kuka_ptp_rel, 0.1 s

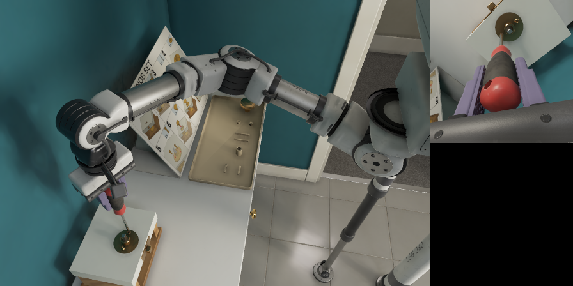R joints 20 103 -79 78 -79 103 -89, 781 203 289, 1 0 -100, 50 86 0, 33. Torso joints 655. Base. Camera 492 546 926, 13 -63 -76, -98 -19 -1

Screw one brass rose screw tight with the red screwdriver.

PTP_REL {A1 0.33, A2 0.60, A3 -1.09, A4 0.44, A5 0.71, A6 -1.24, A7 -6.14}
GRIP(23.9)
SET_torso({t1 0.9})
